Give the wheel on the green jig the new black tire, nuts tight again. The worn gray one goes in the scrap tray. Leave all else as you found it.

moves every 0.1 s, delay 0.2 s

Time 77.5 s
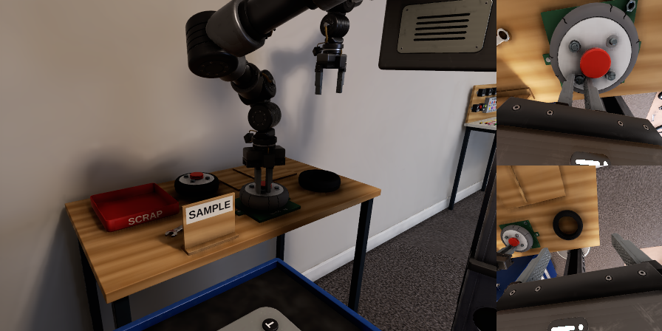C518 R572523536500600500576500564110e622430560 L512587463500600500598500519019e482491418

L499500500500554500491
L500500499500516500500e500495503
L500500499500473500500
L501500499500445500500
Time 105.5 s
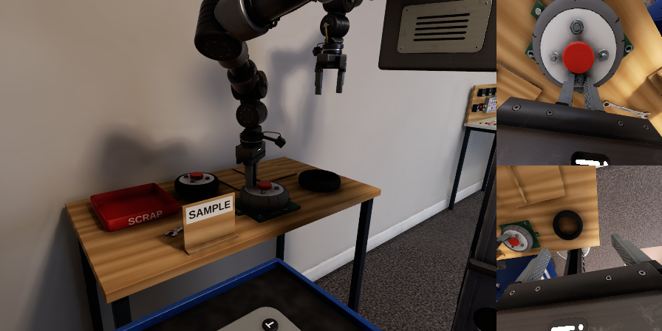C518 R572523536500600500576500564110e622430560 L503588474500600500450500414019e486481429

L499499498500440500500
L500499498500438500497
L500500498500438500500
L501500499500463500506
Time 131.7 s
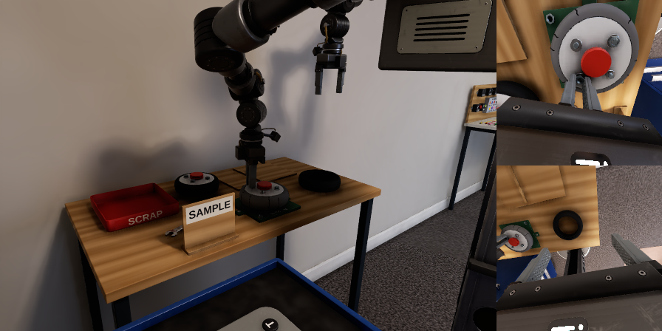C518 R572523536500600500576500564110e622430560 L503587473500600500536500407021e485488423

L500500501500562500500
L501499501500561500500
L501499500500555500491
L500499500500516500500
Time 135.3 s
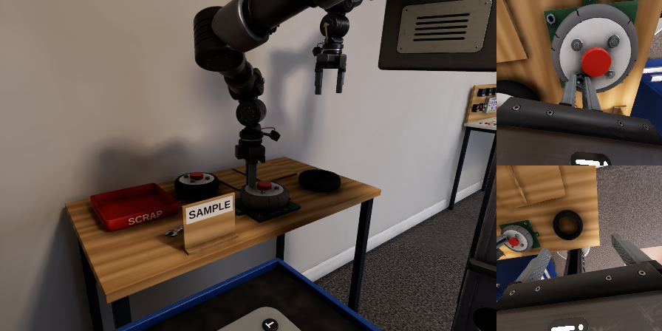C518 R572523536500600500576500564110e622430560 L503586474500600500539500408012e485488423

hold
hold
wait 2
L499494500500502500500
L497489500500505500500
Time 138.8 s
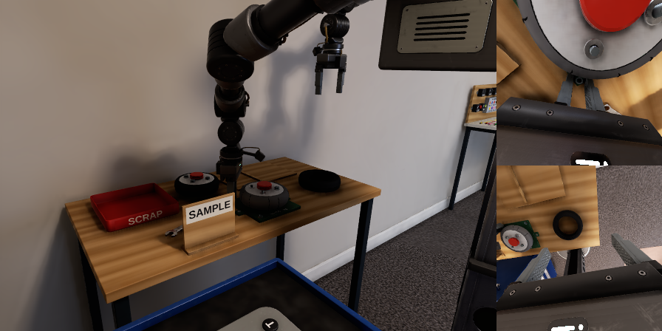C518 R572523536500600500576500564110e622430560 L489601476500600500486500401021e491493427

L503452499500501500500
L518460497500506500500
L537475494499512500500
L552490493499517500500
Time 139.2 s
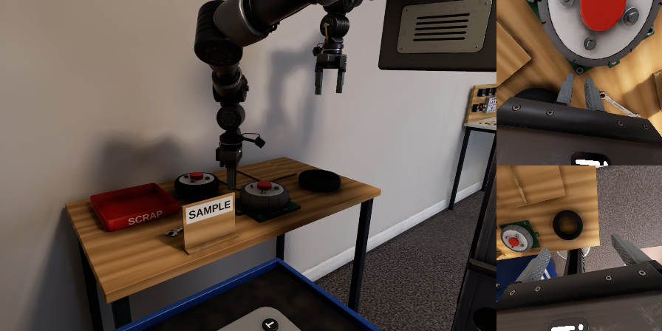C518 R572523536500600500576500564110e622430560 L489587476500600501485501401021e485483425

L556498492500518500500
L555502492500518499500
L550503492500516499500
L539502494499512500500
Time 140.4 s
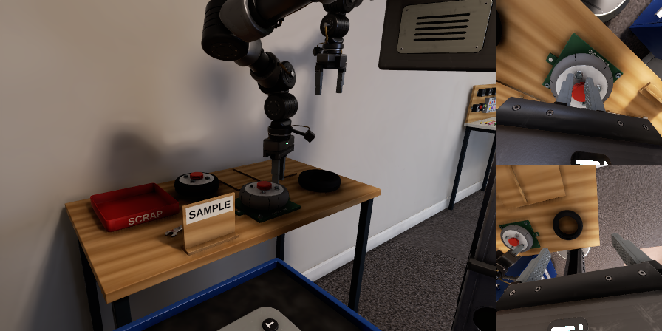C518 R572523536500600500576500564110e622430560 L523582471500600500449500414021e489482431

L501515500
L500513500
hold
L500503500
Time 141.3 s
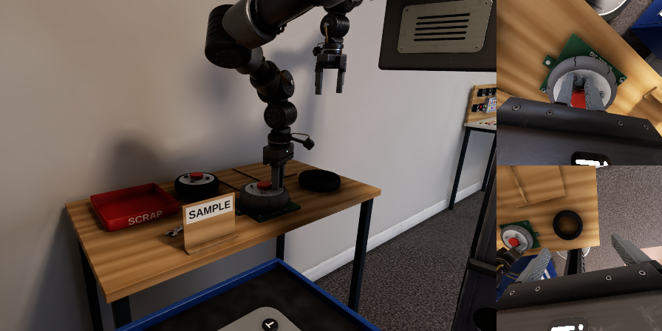C518 R572523536500600500576500564110e622430560 L523588471500600500449500414021e490486431

hold
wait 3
L500500500500481500500e500502499
L500500501500463500500
L500500501500451500500
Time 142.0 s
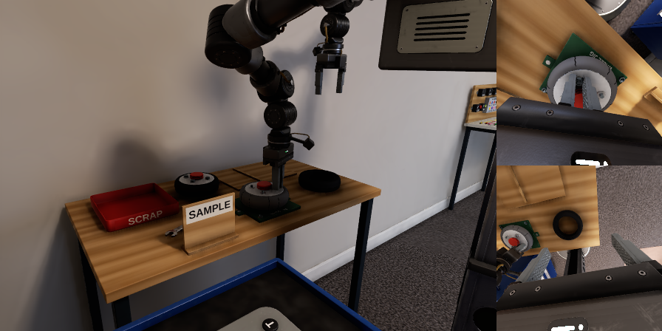C518 R572523536500600500576500564110e622430560 L523588471500600500449500414014e490486431

L500500501500450500500
L500500501500450500500
L500500501500457500510
L500500500500492500505
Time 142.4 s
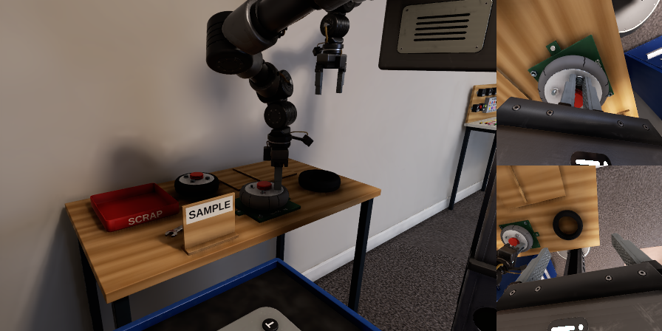C518 R572523536500600500576500564110e622430560 L523588471500600500494500400014e491490429

L500500499500531500500e499489505
L501500499500555500500
L500499499500561500500
L500500498500562500500
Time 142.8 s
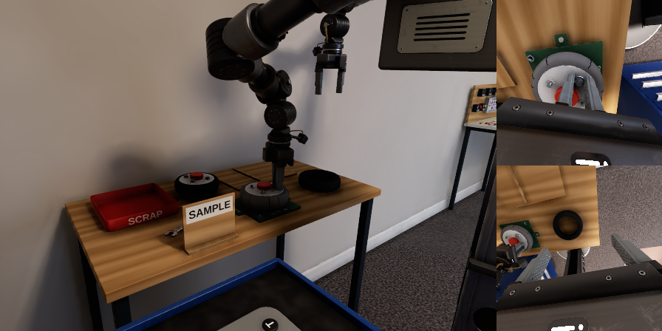C518 R572523536500600500576500564110e622430560 L523588471500600500519500402019e491492428

L499500498500555500489
L500500499500517500500
L500500500500473499500e499507496
L501500501500444499500
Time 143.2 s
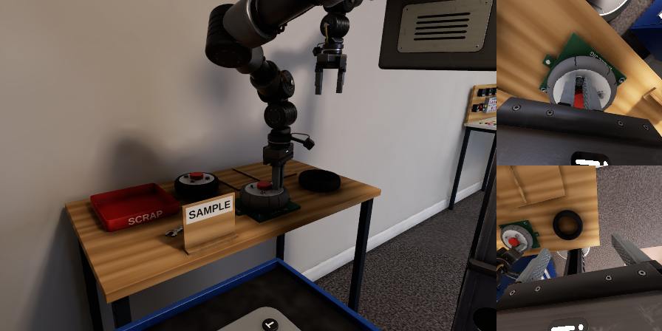C518 R572523536500600500576500564110e622429560 L523588471500600500443500418014e491485431

L500500501500438500500
L500500501500439500500
L500500501500443500500
L500500501500461500500e501508496
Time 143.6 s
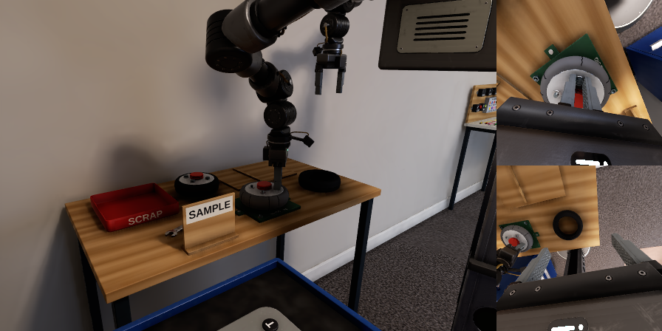C518 R572523536500600500576500564110e622430560 L523588471500600500492500400014e490490429

L500500501500482500500
hold
hold
L500500500500523500510
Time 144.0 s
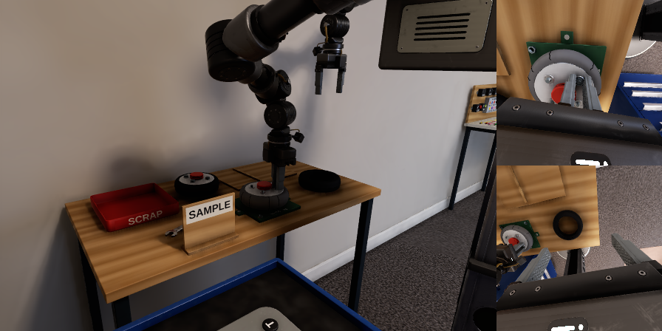C518 R572523536500600500576500564110e622430560 L523588471500600500545500411014e491493427

L501500499500546500505
L501500499501560500500
L500500498501562500500
L499500498500562500500e499481509
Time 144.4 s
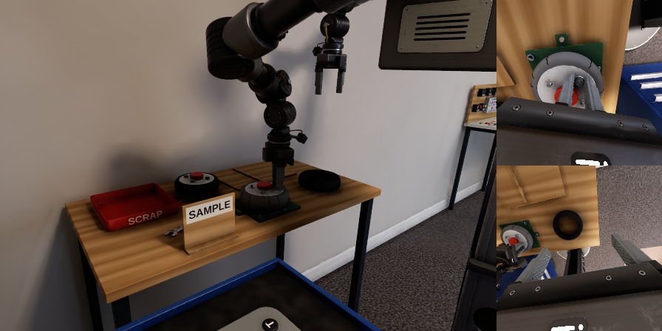C518 R572523536500600500576500564110e622430560 L523588471500600500520500402021e491492428

L499500498500554500491
L500499500500516500500
L500499500500474500500
L501499501500445500500
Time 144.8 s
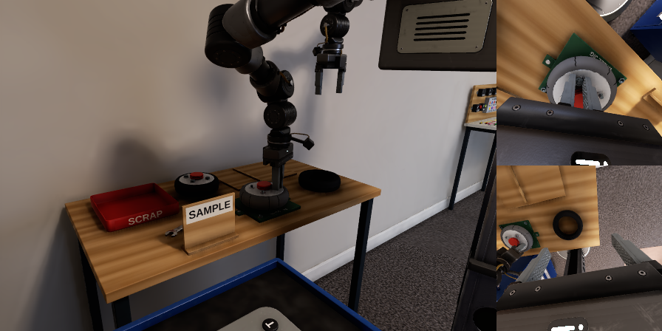C518 R572523536500600500576500564110e622430560 L523588471500600500444500417014e491485431

L500500501500439500497e500515492
L500500501500438500497
L500500501500446500506
L500500500500484500500
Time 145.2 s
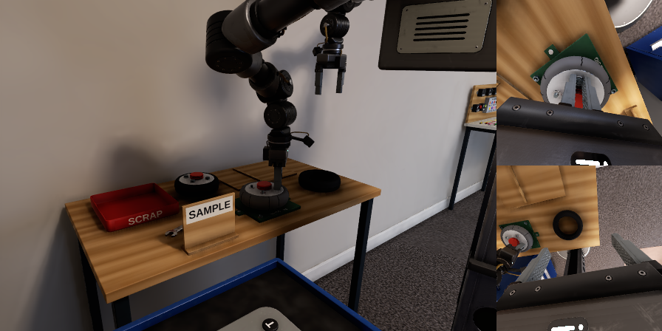C518 R572523536500600500576500564110e622430560 L523588471500600500492500400013e490490429

L501500500500527500500
L500499499500555500500
L500500499500562500500e500482510
L499500498500562500500
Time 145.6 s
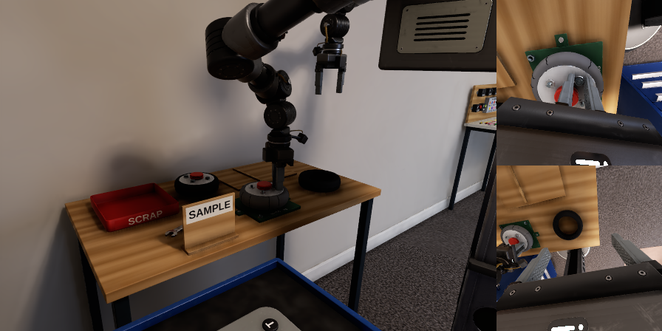C518 R572523536500600500576500564110e622430560 L523588471500600500520500402019e490492428

L500500498500554500491
L500499499500516500500
L500499501500473500500
L500500501500445500500e499514492
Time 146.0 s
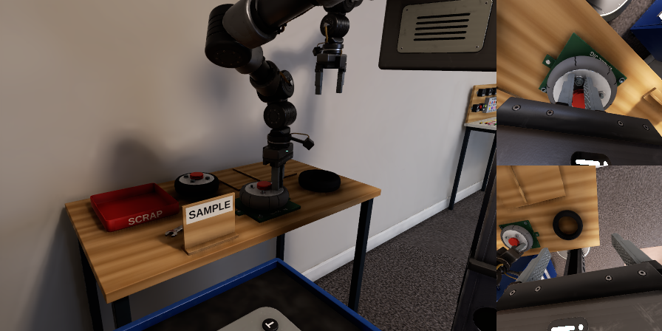C518 R572523536500600500576500564110e622430560 L523588471500600500451500413019e491485431

L500500501500439500500
L500500501500439500500
L500500501500446500506
L500500500500483500500
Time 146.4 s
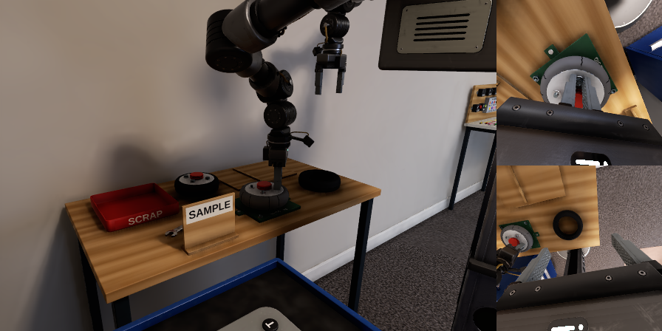C518 R572523536500600500576500564110e622430560 L523588471500600500492500400013e490489429

L500500500500526500500
L501500499500555500500e499483509
L501500499500562500500
L500499498501562500500
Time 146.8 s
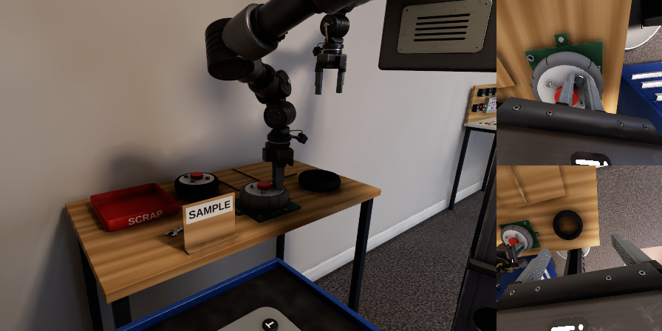C518 R572523536500600500576500564110e622430560 L523588471501600500520500402019e491492427

L499499499500554500491
L500499499500517500500
L501500500500474500500e501506498
L500501500500445500500
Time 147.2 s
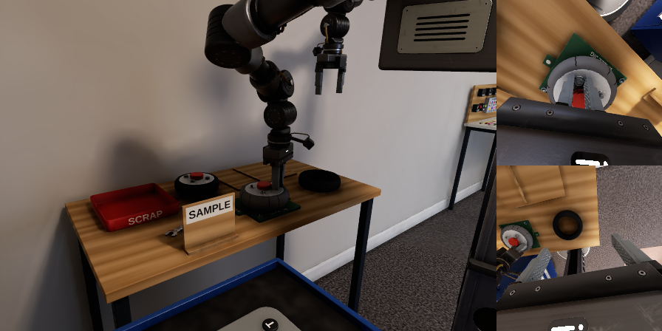C518 R572523536500600500576500564110e622430560 L523588471500600500444500417019e490486431

L500501501500439500500
L500501501500438500500
L500501501500445500506
L500501500500484500500
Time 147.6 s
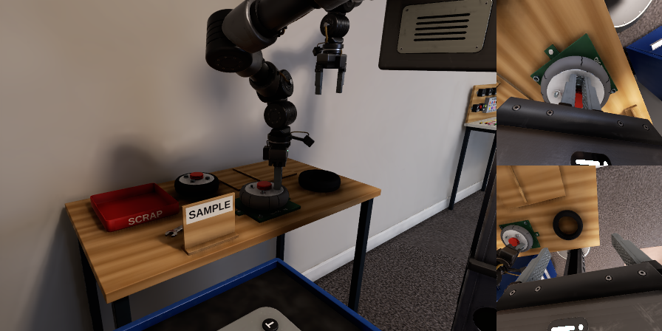C518 R572523536500600500576500564110e622430560 L523587471500600500481500402013e490489429

L500501500500527500500e500491505
L500500499500555500500
L500499499500561500500
L500500498500562500500
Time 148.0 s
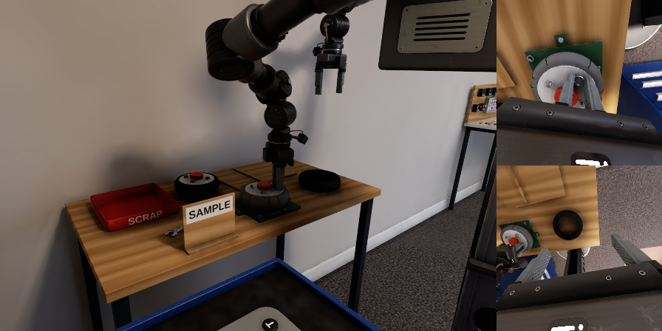C518 R572523536500600500576500564110e622430560 L523588471500600500528500404019e491492428

L500499499500554500491
L500499500500517500500
L500499500500473500500e499506496
L500500500500445500500
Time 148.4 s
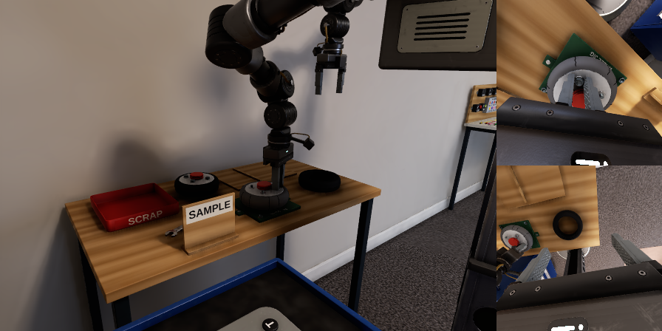C518 R572523536500600500576500564110e622430560 L523588471500600500443500418019e491486431

L500501501500438500500
L500501501500438500500
L500501501500442500500e501514493
L500501501500461500500
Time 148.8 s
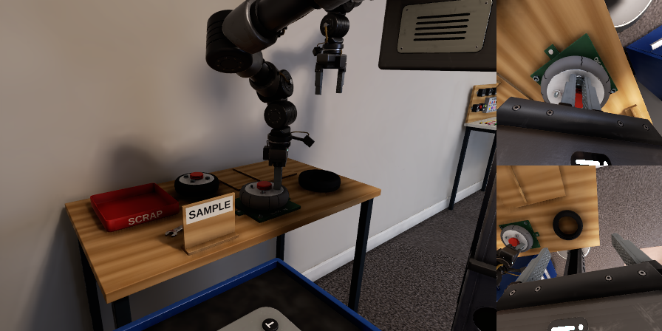C518 R572523536500600500576500564110e622430560 L523587471500600500492500400013e490490429

L500501501500483500500
hold
hold
L500501500500523500506
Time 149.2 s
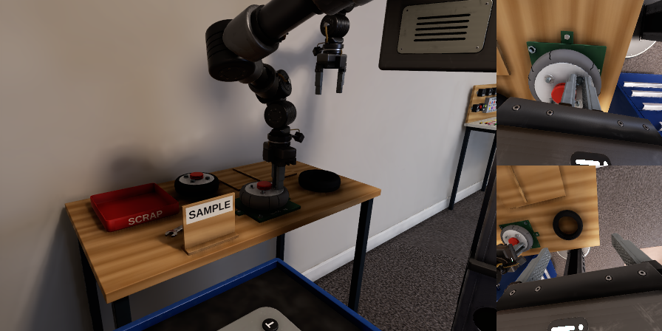C518 R572523536500600500576500564110e622430560 L523587471500600500545500411013e491493427

L501501499500546500500
L500501499500561500500
L500500499500562500500
L499499499501562500500e499480509
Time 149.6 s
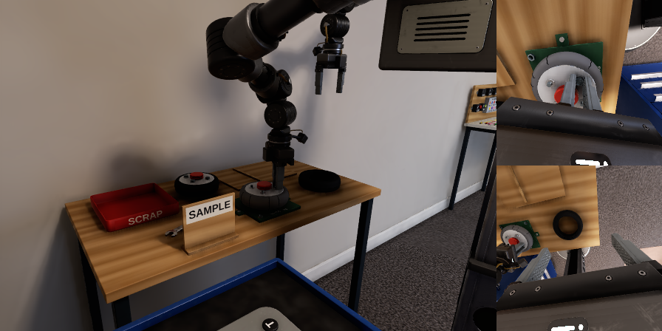C518 R572523536500600500576500564110e622430560 L523587471500600500530500405014e491492428

L500499498500555499491
L500499499500516500500
L501500500500473500500
L501500501500445500500
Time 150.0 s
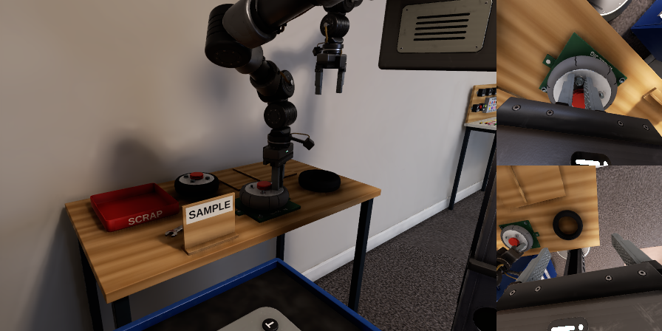C518 R572523536500600500576500564110e622429560 L523588471500600500444500417019e491485431

L500501501500438500500
L500501501500437500500
L500501501500445500506e500513492
L500501500500484500500
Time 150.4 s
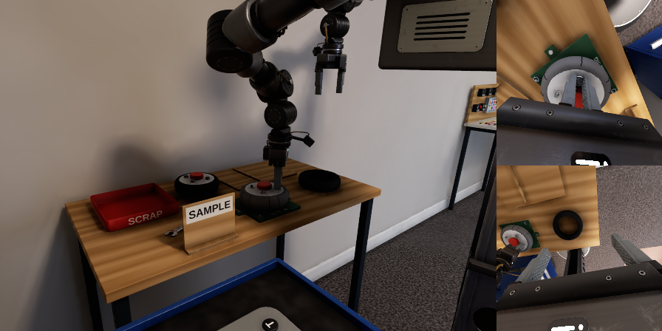C518 R572523536500600500576500564110e622430560 L523587471500600500491500400013e491490429

L500501500500527500500
L500500499500555500500
L500499498500561500500
L500499498500562500500
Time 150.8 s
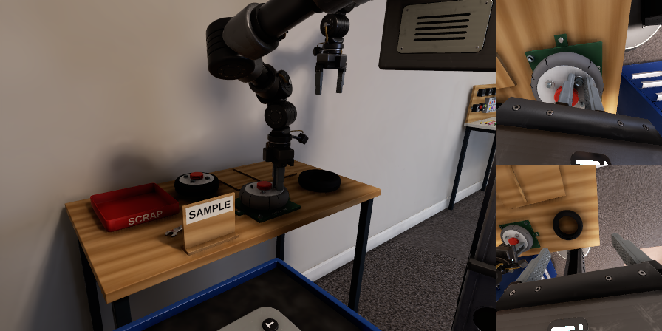C518 R572523536500600500576500564110e622430560 L523588471500600500519500402019e491492428

L499500499500554500491e500482509
L500500500500517500500
L500500500500473500500
L501500501500445499500
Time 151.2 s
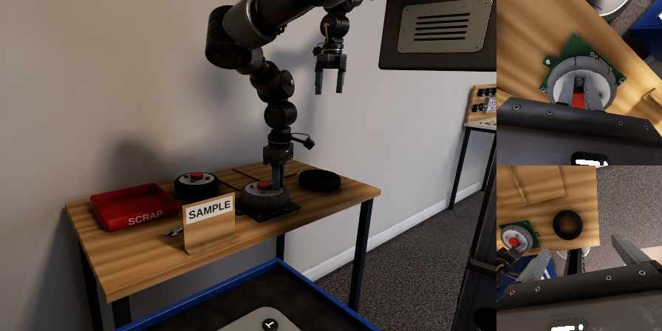C518 R572523536500600500576500564110e622430560 L523588471500600500451500413019e491486431

L500500501500439499500
L500500501500438500500
L500500501500445500506
L501500501500484500500e500502499
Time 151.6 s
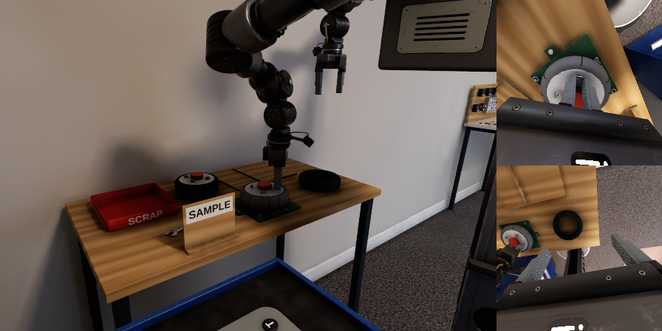C518 R572523536500600500576500564110e622430560 L523588471501600500491500400013e490490429

L501500500500527500500
L501499499500555500500
L500500498500561500500
L499500498500561500500
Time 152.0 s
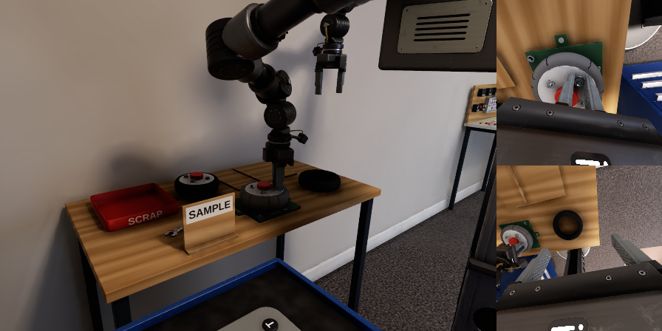C518 R572523536500600500576500564110e622430560 L523588471500600500519500402019e491492428

L499500498500555500491e500483508
L500499500501516500500
L501499500500473500500
L501500501500445500500
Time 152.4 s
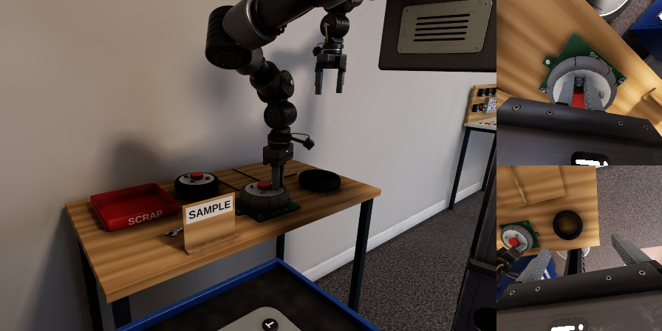C518 R572523536500600500576500564110e622430560 L523588471500600500444500417014e491486431

L500500501500438500500
L500500501500438500500e500515491
L500500501500446500506
L500500500500484500500
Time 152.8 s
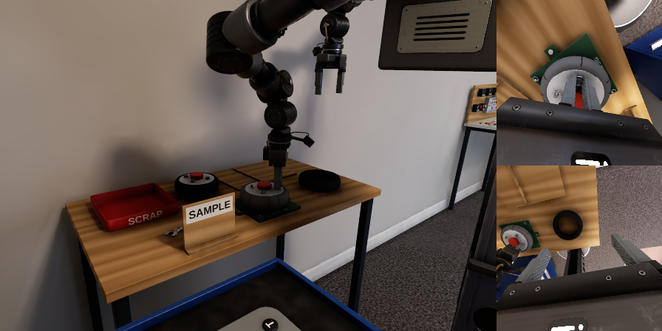C518 R572523536500600500576500564110e622430560 L523588471500600500492500400013e491490429

L500500500500527500500
L500500499500555500500
L500499499500562500500e499481510
L500499498500562500500
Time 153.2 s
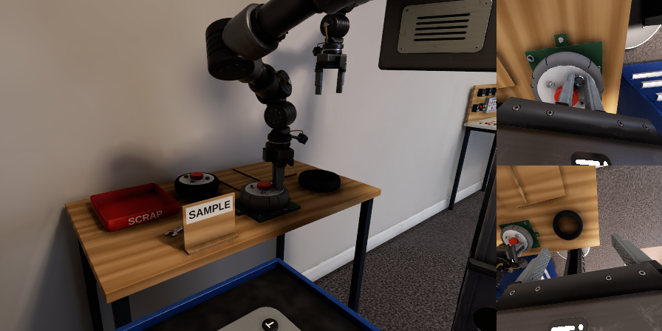C518 R572523536500600500576500564110e622430560 L523588471500600500520500402019e491492427

L499499499500554500491
L500500499500516500500
L501500500500473499500
L501500501500445500500
